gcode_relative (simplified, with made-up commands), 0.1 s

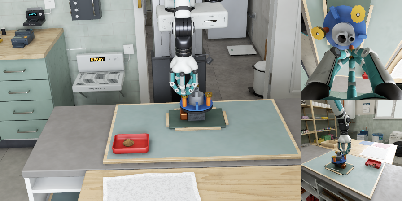R 601 -41 153, 0 0 -100, 64 -77 1, 12, tips 0 -15 146, 12 -5 146, 8 10 146, -8 12 146, -16 -5 147. Base. Camera 2062 -191 849, -90 1 -44, 4 100 -6

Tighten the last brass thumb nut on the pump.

G91 G1 X-0.3 Y-0.6 Z-0.1 A0.0 B0.2 C-11.5 S18.7
M100 (index) 0.9 1.1 0.0
M100 (middle) 0.6 1.3 0.4
